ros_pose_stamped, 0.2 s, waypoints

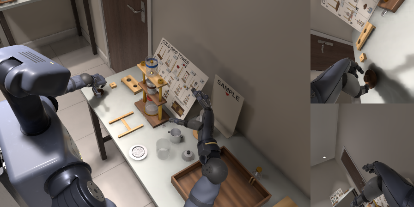R 469 -98 570, -24 97 -5, 87 24 43, 96, tips 15 -12 123, 21 106 124, 4 106 125, -13 107 122, -28 104 102. L 422 661 42, -10 43 -90, -98 -22 1, 21, tips 15 -22 124, 16 -72 125, 6 -44 74, -10 -40 66, -22 -39 59. Base. Camera 70 -591 1251, 35 59 -73, 86 -51 0
right_pose: {position: {x: 0.4693, y: -0.0977, z: 0.5700}, orientation: {x: -0.312, y: -0.656, z: -0.533, w: 0.434}}
right_gripper: {position: 0.0960}
right_thumb: {thumb_x: 0.0149, thumb_y: -0.0120, thumb_z: 0.1231}
right_index: {index_x: 0.0211, index_y: 0.1057, index_z: 0.1242}
right_middle: {middle_x: 0.0039, middle_y: 0.1063, middle_z: 0.1253}
right_ring: {ring_x: -0.0125, ring_y: 0.1067, ring_z: 0.1216}
right_little: {little_x: -0.0281, little_y: 0.1044, little_z: 0.1022}
left_pose: {position: {x: 0.4217, y: 0.6607, z: 0.0418}, orientation: {x: -0.761, y: 0.609, z: 0.177, w: 0.139}}
left_gripper: {position: 0.0212}
left_thumb: {thumb_x: 0.0152, thumb_y: -0.0217, thumb_z: 0.1242}
left_index: {index_x: 0.0156, index_y: -0.0722, index_z: 0.1252}
left_middle: {middle_x: 0.0060, middle_y: -0.0437, middle_z: 0.0739}
left_ring: {ring_x: -0.0097, ring_y: -0.0399, ring_z: 0.0661}
left_little: {little_x: -0.0216, little_y: -0.0390, little_z: 0.0594}
base: {forward: 0.0000, left: 0.0000, turn_left: 0.000}

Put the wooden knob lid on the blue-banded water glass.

right_pose: {position: {x: 0.4692, y: -0.0976, z: 0.5701}, orientation: {x: -0.312, y: -0.656, z: -0.533, w: 0.434}}
left_pose: {position: {x: 0.4223, y: 0.6614, z: 0.0319}, orientation: {x: -0.761, y: 0.608, z: 0.174, w: 0.144}}
left_gripper: {position: 0.0210}
left_thumb: {thumb_x: 0.0152, thumb_y: -0.0224, thumb_z: 0.1244}
left_index: {index_x: 0.0151, index_y: -0.0715, index_z: 0.1253}
left_middle: {middle_x: 0.0059, middle_y: -0.0437, middle_z: 0.0737}
left_ring: {ring_x: -0.0097, ring_y: -0.0399, ring_z: 0.0663}
left_little: {little_x: -0.0213, little_y: -0.0391, little_z: 0.0590}
